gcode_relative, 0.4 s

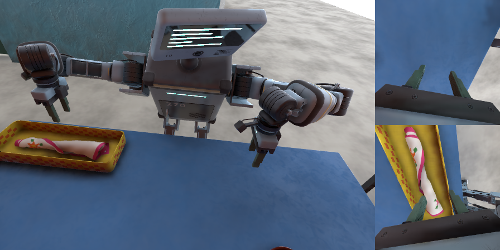R 360 -442 146, 1 0 -100, -100 -1 -1, 55. L 439 254 123, 1 -1 -100, -100 0 -1, 60. Base. Camera 887 40 608, -76 -3 -65, -9 99 6

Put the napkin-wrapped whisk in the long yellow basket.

M2
